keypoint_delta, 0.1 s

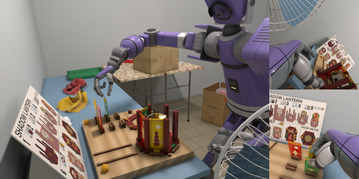R -157 312 879, 10 90 -43, -95 -4 -30, 16, tips 15 31 124, 24 62 125, 6 62 125, -10 40 66. L 252 373 547, -83 7 55, 55 -11 83, 70, tips 15 -4 124, 21 -89 126, 4 -89 125, -12 -90 122. Base. Camera 486, -2 32 95, 100 5 0

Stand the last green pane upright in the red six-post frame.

R496523504493500498508500503t500505500i500496500m500495500r500500500 L500500500498501495502500503t500500500i500501500m500500500r500500500 B500500500
